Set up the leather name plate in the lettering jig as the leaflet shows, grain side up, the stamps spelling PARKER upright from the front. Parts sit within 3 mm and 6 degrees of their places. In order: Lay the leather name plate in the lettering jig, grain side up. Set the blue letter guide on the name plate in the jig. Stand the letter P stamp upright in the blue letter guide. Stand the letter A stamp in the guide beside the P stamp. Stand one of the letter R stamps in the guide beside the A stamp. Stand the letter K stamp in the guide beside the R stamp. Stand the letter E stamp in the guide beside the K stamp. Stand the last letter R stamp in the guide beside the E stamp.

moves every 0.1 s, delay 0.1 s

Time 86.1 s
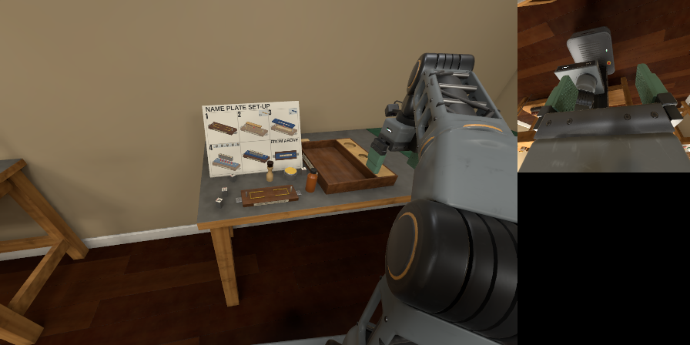C536 R577563348499600500600500509094e543540275 E495536

hold
R500499500
R500496500e500496500
R500492500e500491500
R500487500e500486500
R500484500e500483500
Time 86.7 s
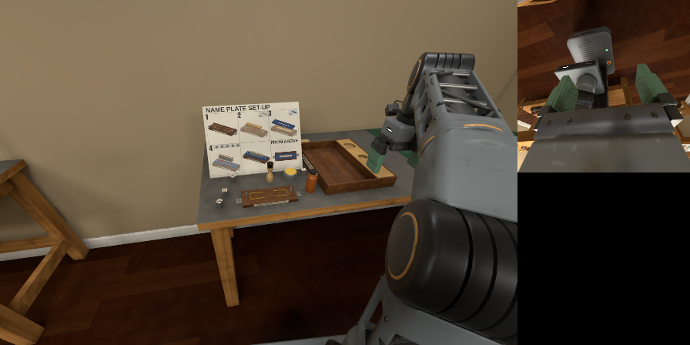C536 R577563348499600500600500509094e543540275 E495536

R500480500e500480500
R500476500e500479501
R500473500e501479502
R500476500e501479501
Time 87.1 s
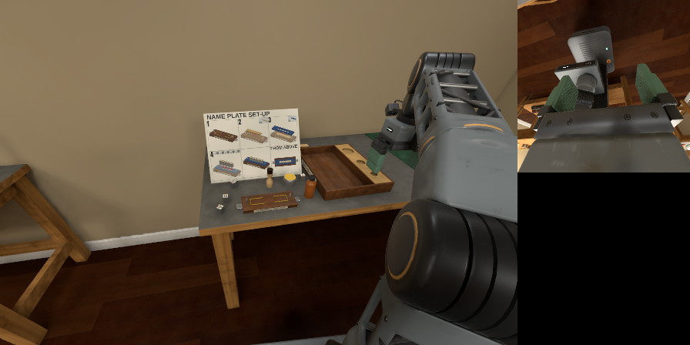C536 R577563348499600501600500509094e543540275 E495536

R500478500e500479500
R500479500e500479500
R500478500e500479500
R500478500e500479500
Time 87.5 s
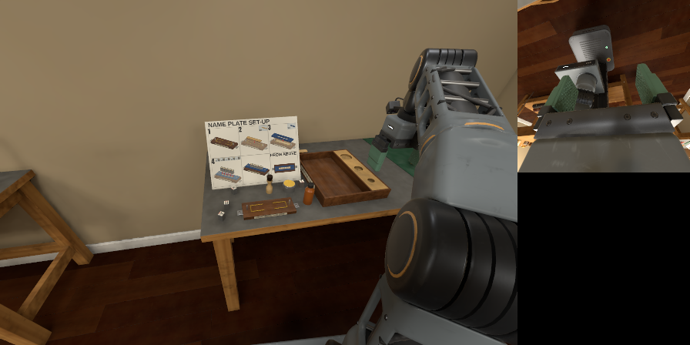C536 R577562348499600501600500509094e543540276 E495536

R500480500e500479500
R500479500e500479500
R500479500e500479500
R500480500e500479500
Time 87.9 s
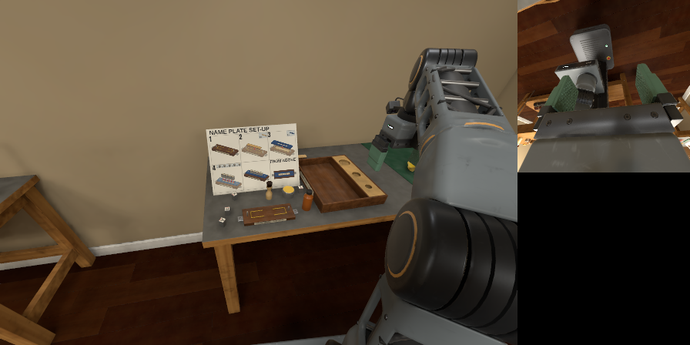C536 R577561348499600501600500509094e543540276 E495536

R500481500e500479500
R500479500e500479500
R500479500e500479500
R500479500e500479500
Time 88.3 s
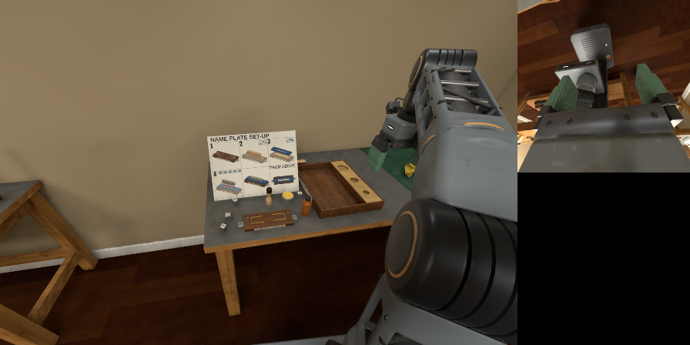C536 R577562348499600501600500509094e543540276 E495536

R500479500e500480500
R500479500e500479500
R500481500e500479500
R500479500e500479500
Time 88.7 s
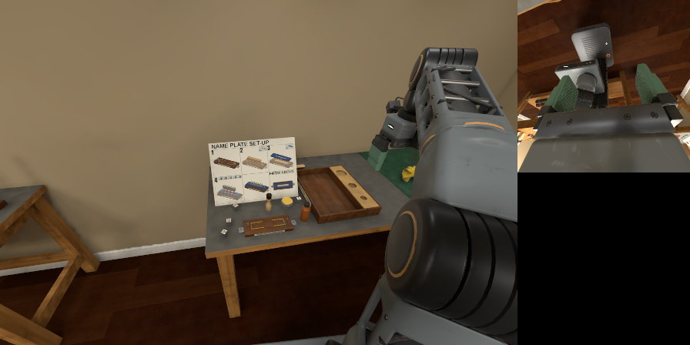C536 R577561348499600501600500509094e543540276 E495536

R500479500e500479500
R500480500e500479500
R500480500e500479500
R500478500e500479500
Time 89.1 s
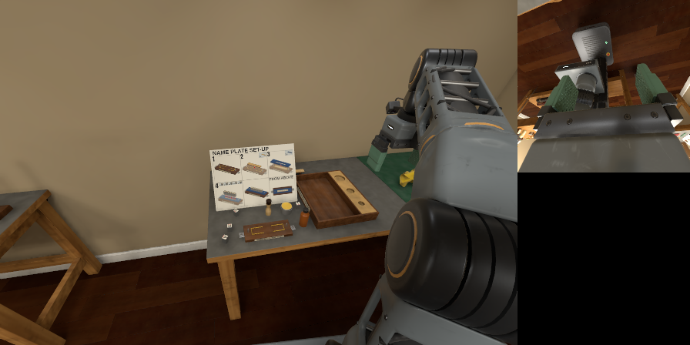C536 R577562348499600501600500509094e543540276 E495536

R500478500e500479500
R500479500e500479500
R500479500e500479500
R500480500e500479500
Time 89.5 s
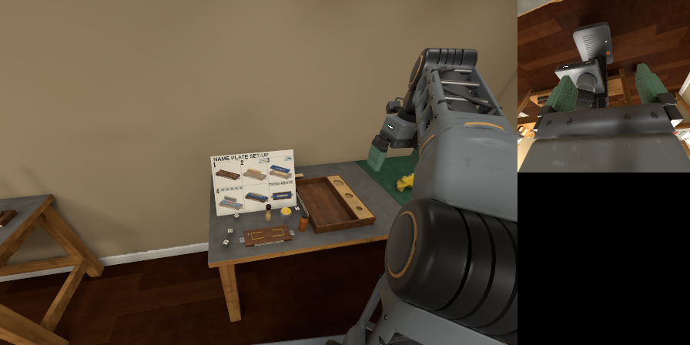C536 R577562348499600501600500509094e543540276 E495536

R500480500e500479500
R500482500e500479499
R500484500e499479498
R500489500e499483499
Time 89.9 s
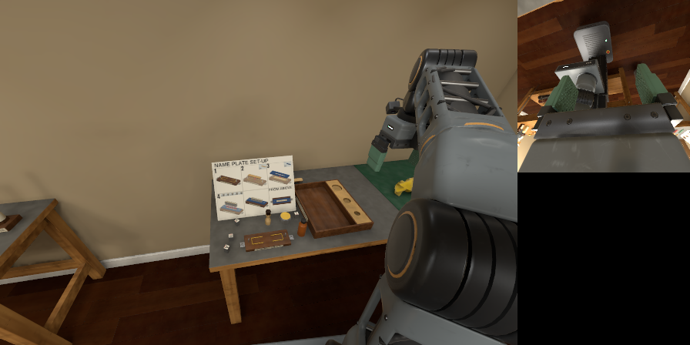C536 R577562348499600501600500509094e543540275 E495536

R500493500e500491499
hold
hold
hold
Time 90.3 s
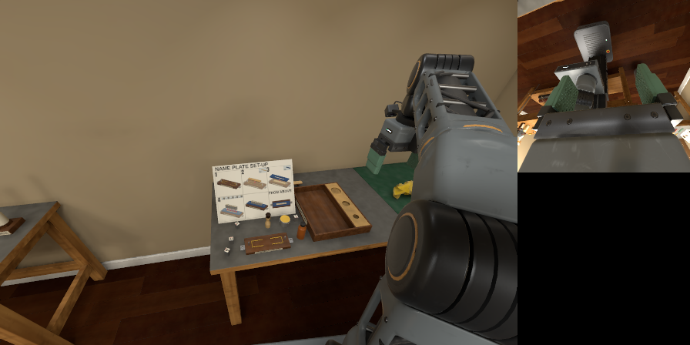C536 R577563348499600501600500509094e543540275 E495536

B501500498
B503500492
B506500484
B509500475
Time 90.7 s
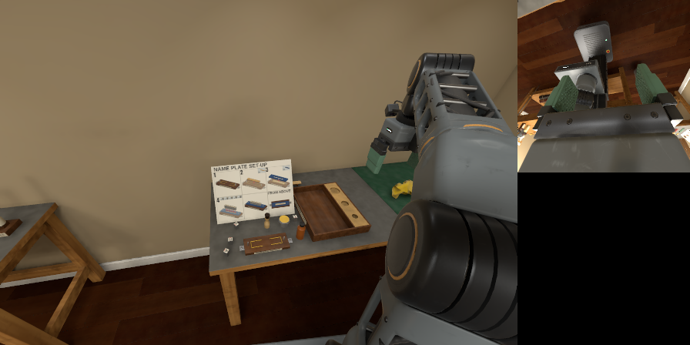C536 R577563348499600501600500509094e543540275 E495536

R501500501 B512500468
B514499460
B517499453
B520499447
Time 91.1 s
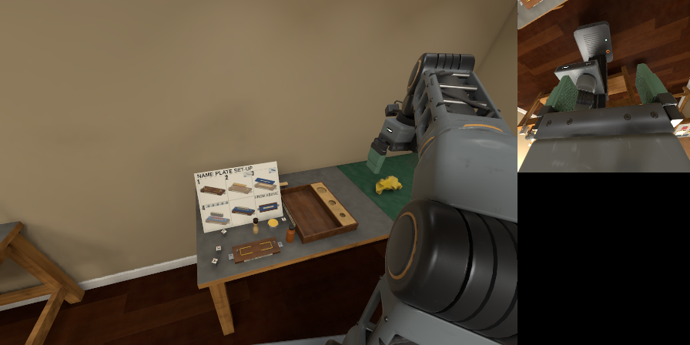C536 R577563348500600501600500509094e542540274 E495536

R501500500 B523499442
B525499435
B526498430
B528498426
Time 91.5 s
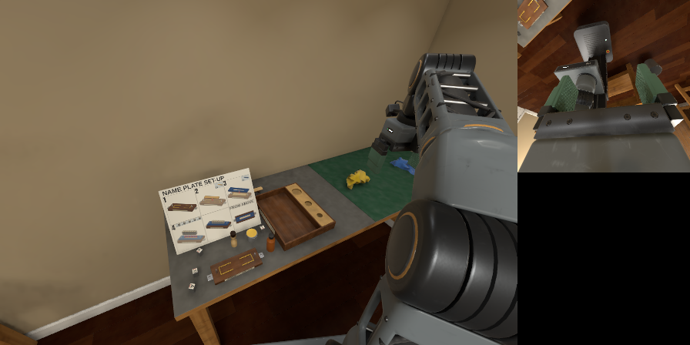C536 R578563348500600501600500509094e542540274 E495536

B530498422
B531498419
B531497417
B532497415
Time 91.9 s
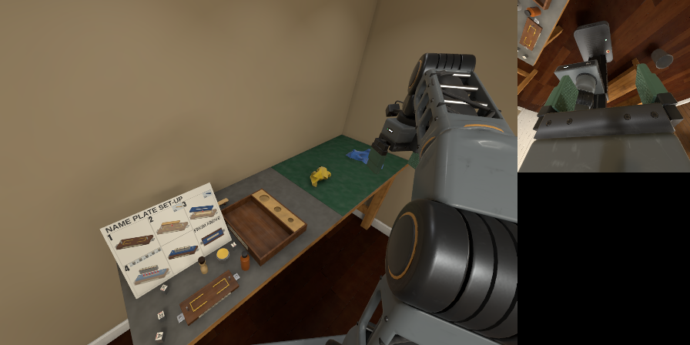C536 R578563348499600500600500509094e542540273 E495536

B532497415
B532497417
B533497415
B532497418
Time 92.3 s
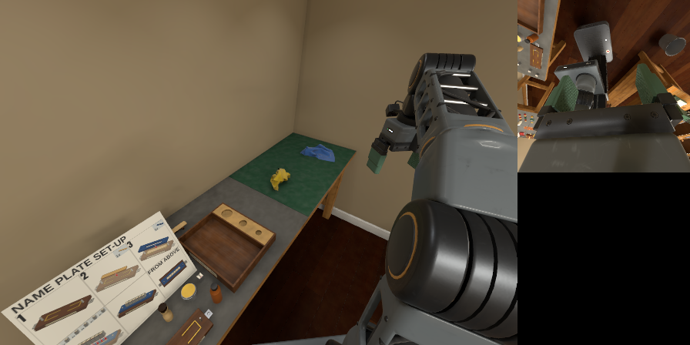C536 R578563348500600501600500509094e542540274 E495536

B531497421
B530498423
B528498428
B527498429
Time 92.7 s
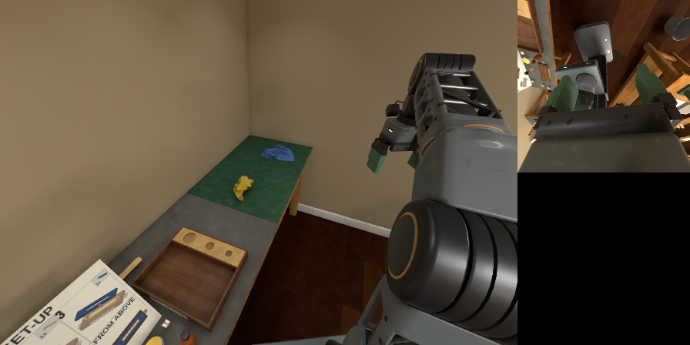C536 R578563348499600501600501509094e542540274 E495536

B525498433
B523498440
B520498446
B518498452
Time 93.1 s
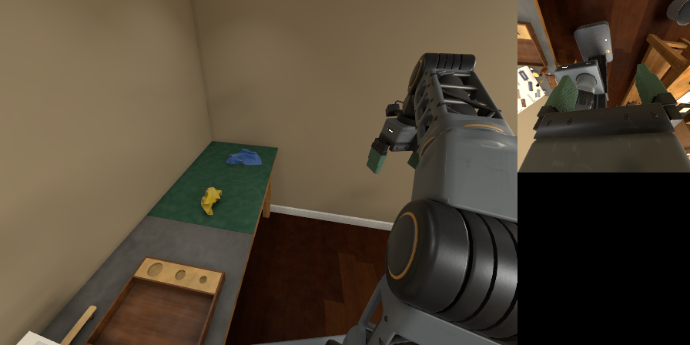C536 R578563348499600500600501509094e542540274 E495536

B515499459
B512499468
R499499499 B510499475
B507499481
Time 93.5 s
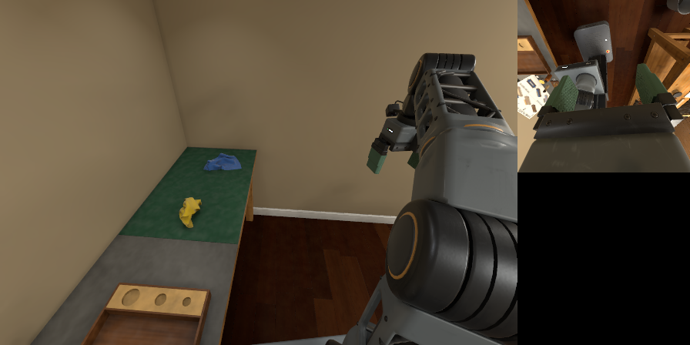C536 R578563348499600501600501509094e543540275 E495536

B504499489
R499500500 B501499497
B502499505
B506499514
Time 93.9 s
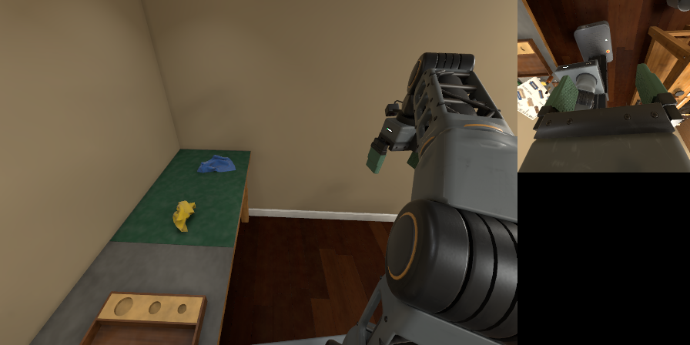C536 R577563348499600501600501509094e543540275 E495536

B510499524
B513499535
B516500544
B519500552
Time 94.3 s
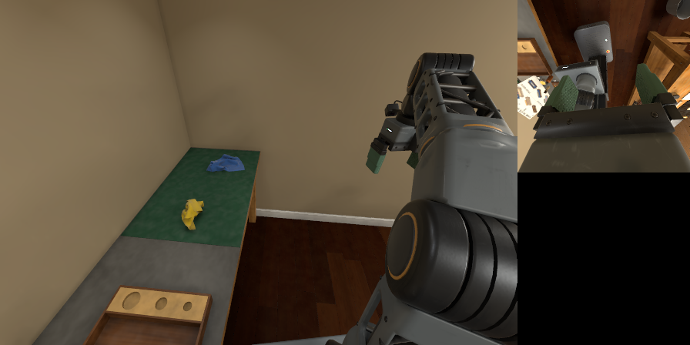C536 R577563348499600501600501509094e543540274 E495536

R499500501 B522500560
R499500501 B524501567
B527501575
B529502581
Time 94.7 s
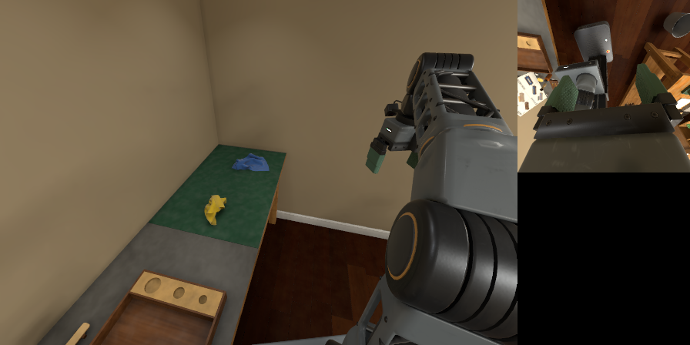C536 R577563348499600501600501509094e543540274 E495536

B531502585
R499500500 B533503590
B533503591
B534504594
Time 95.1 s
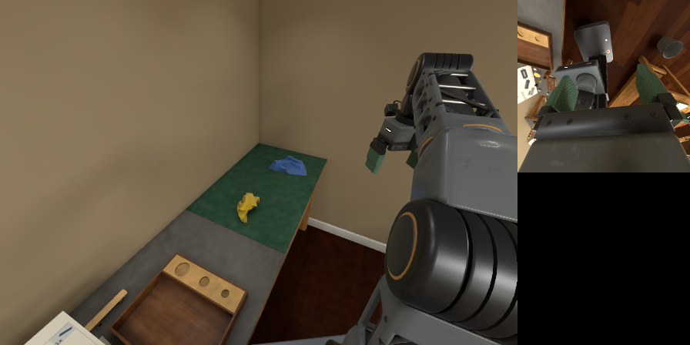C536 R577563348499600500600501509094e544540273 E495536

B535504594
B536504593
B536504591
B535504589
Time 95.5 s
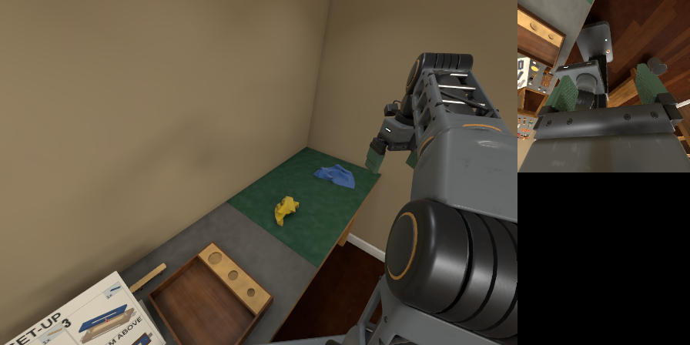C536 R577563348499600501600501509094e544540273 E495536

B533504583
B532504580
B529504573
B528503568
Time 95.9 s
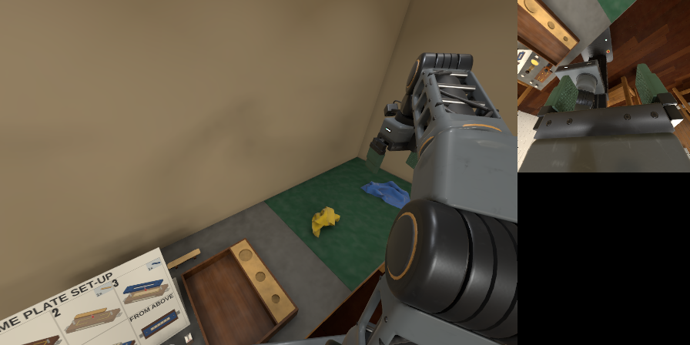C536 R577563348499600500600500509094e544540273 E495536

B526503560
B524503555
R501500500 B520503548
B518502541
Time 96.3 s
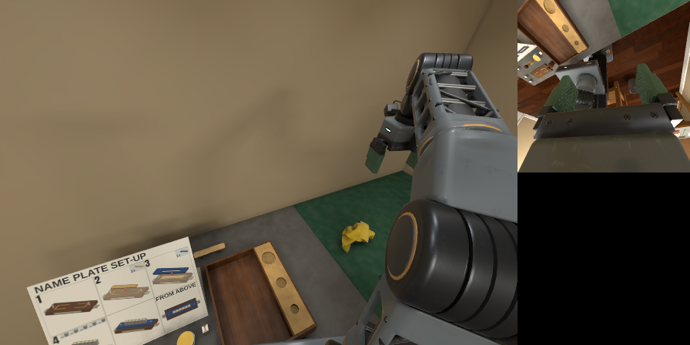C536 R577563348500600500600500509094e543540274 E495536

B514502533
B511502526
B508502520
B504502511
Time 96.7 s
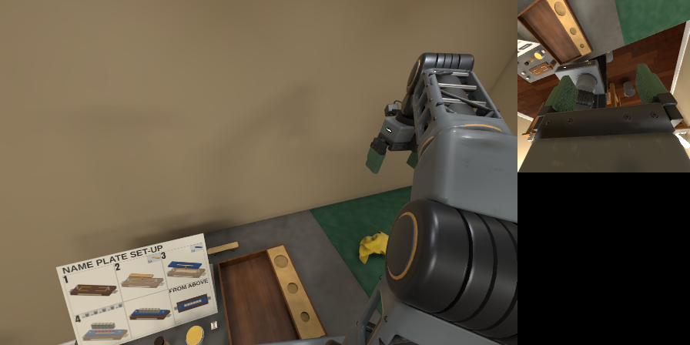C536 R577563348500600500600500509094e543540275 E495536

R501500500
hold
hold
hold
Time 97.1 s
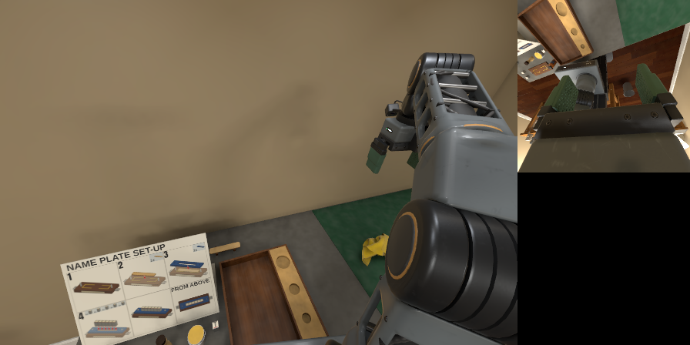C536 R577563348499600501600500509094e543540275 E495536

hold
hold
B500500500 E507506
E529524
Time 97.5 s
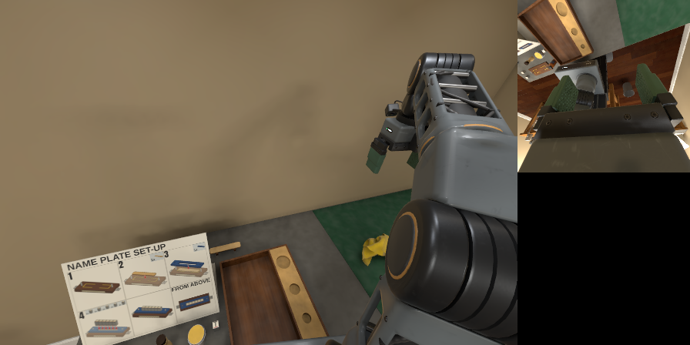C536 R577563348499600501600500509094e543540275 E495536

E562550
E593574
E611589
E610587
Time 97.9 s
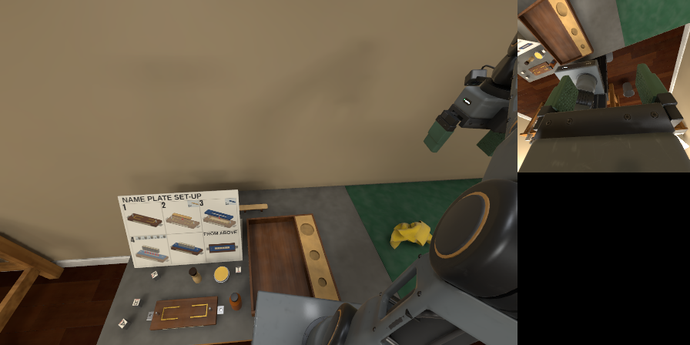C548 R605559326500600501599500483094e553536265 E510548

E588570
hold
hold
hold
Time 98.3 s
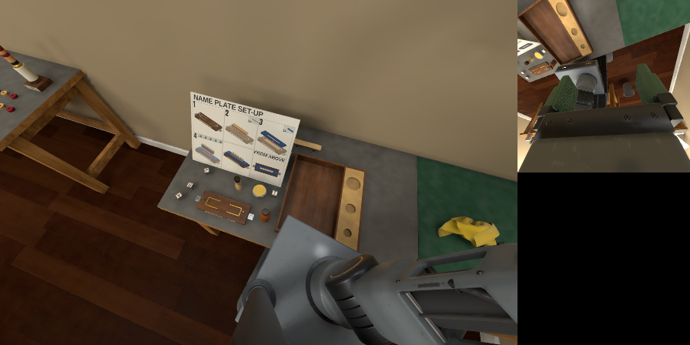C564 R631555288500600501587500450094e561531249 E530564

hold
hold
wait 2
R495503507500496500500
R489508515500491500500
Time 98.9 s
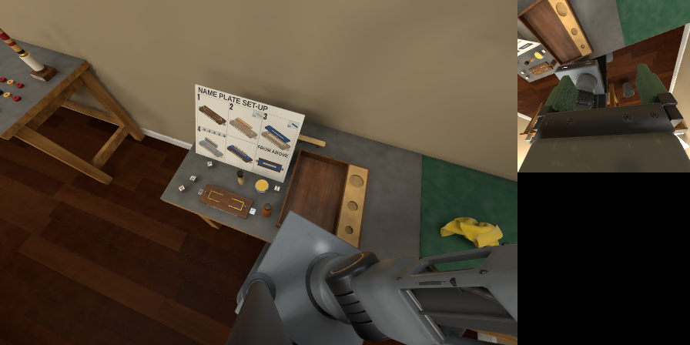C565 R632555286500600501586500449094e561531248 E531565

R481513527499484499500
R475518536499478499500
R470521543499474499500
R468522545499473499500
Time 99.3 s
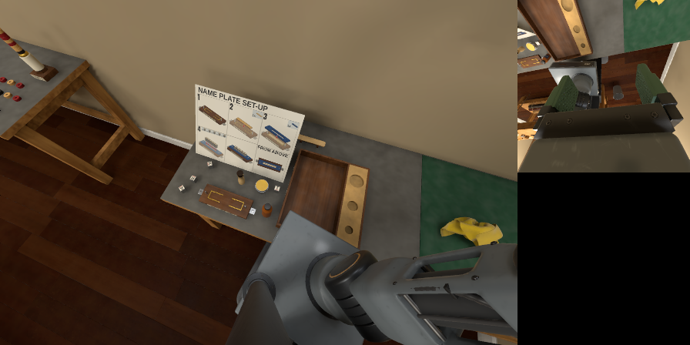C565 R625560297501600500595499468094e558531248 E531565

R467523547499472499500
R467523547500472499500
R467524547499471499500
R467523547499471499500
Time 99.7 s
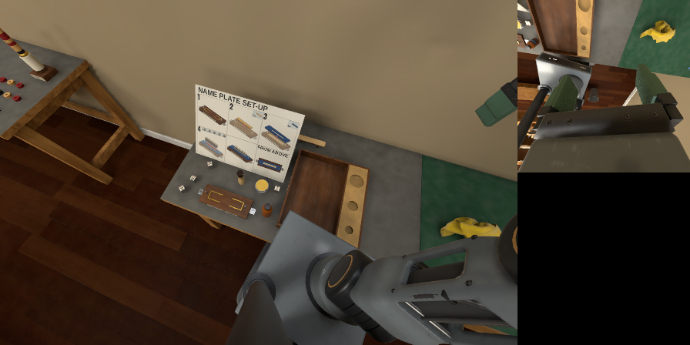C565 R611569316503600499600497508094e557531251 E531565

R467523547499472499500
R467523547499472500500
R470522543498474500500
R473520539498476500500
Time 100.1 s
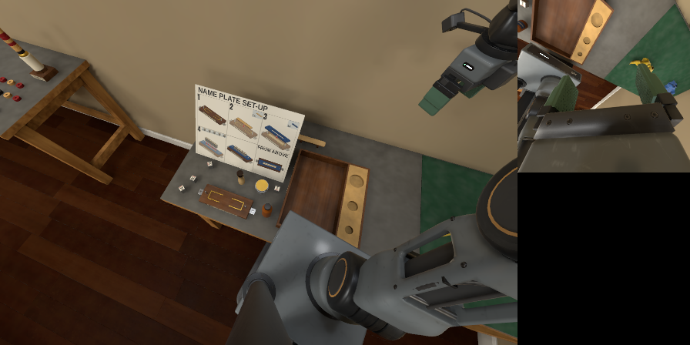C565 R597579336505600498588496548094e558533260 E531565

R480515529499482500500
R488509519500489500500
R495504509500495500500
R499501503500498500500
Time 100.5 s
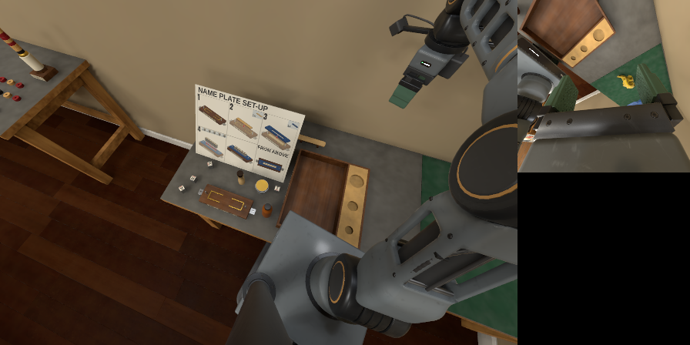C565 R588585348507600497572497570094e558536269 E531565

R500500500
hold
hold
hold
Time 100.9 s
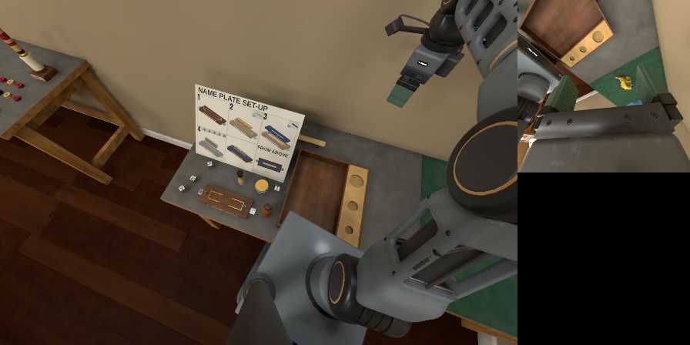C565 R588586349507600497571497571094e558536270 E531565

R498508503500499500460
R494519507500498500460
R489532514500496499460
R486541518499494499500
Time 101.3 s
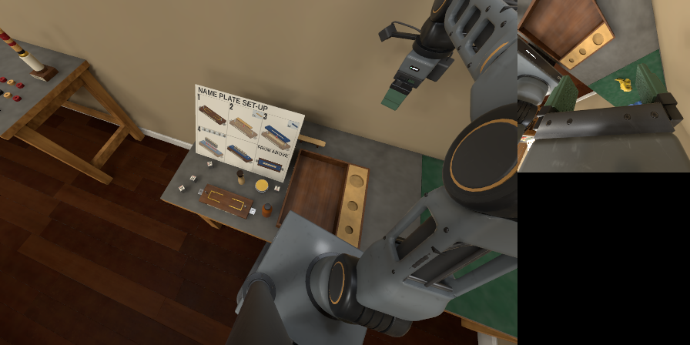C565 R586591351507600498569497572093e558536271 E531565

R483548521499492499460
R482550523499492499467
R481551524499492499500
R481551524499491499500
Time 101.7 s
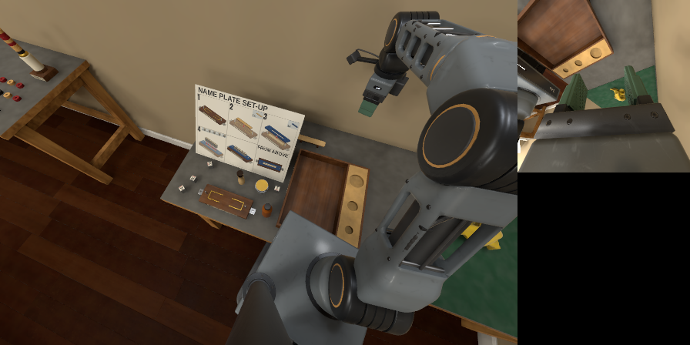C565 R579611360509600496561497579057e558541280 E531565

R481550524499491500500
R481550524500492500500
R481550524500492499500
R481551523499492499500
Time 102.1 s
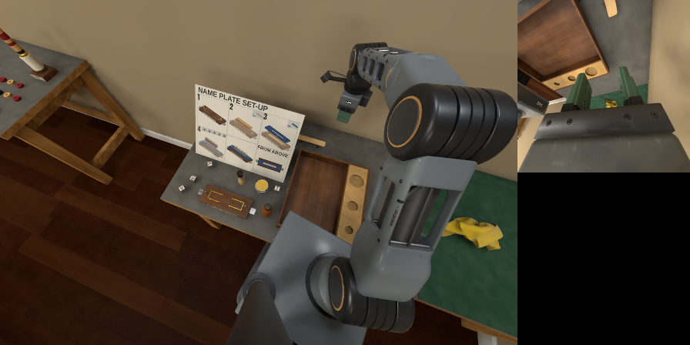C565 R571633371510599496551498586046e556550293 E531565

R482551523499492499500
R483552522499492499500
R485553520500493500500
R486555518500494500500
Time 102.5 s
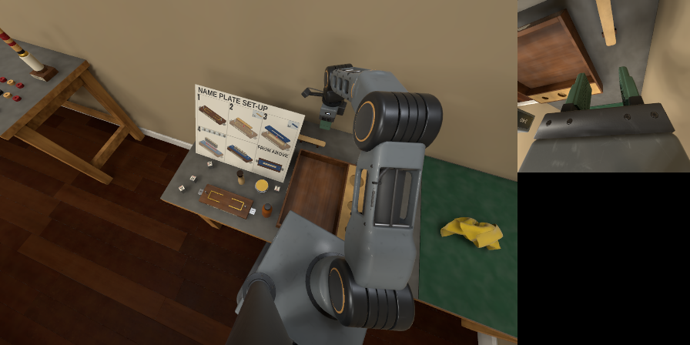C565 R563655380512599495540500591046e553564306 E531565

R489552515500495500500
R492548511500496500500
R496536506
R498524502
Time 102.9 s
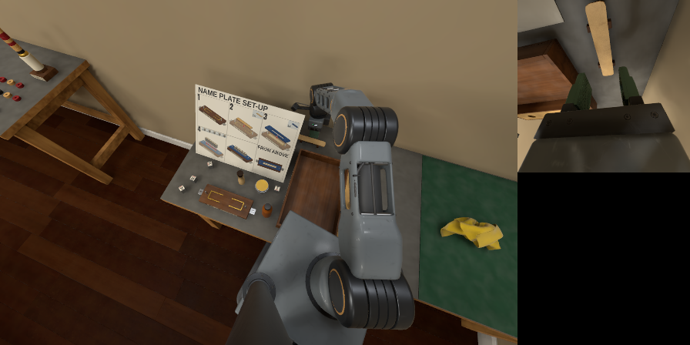C565 R559676385513599495534500594046e551581315 E531565

R500512501
hold
hold
R500499500
R500500500
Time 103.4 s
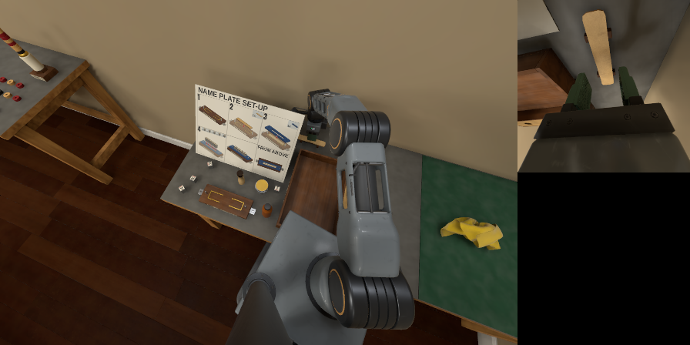C565 R559681386513599496534500594046e551586317 E531565

R503505499
R505512499500501500500
R505518499
R502522500500501500476
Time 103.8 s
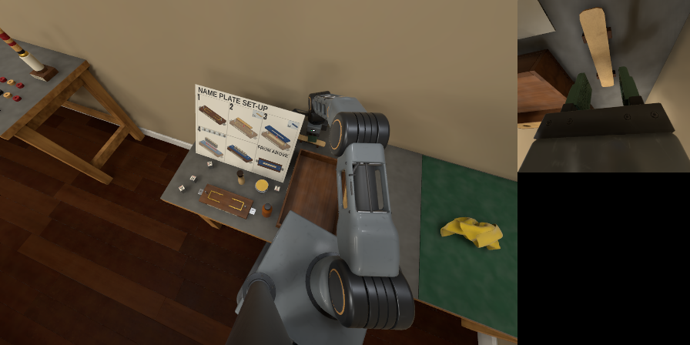C565 R560684386513599495535500594046e551588317 E531565

R501519499500500500500
R500514500
R500506500
hold
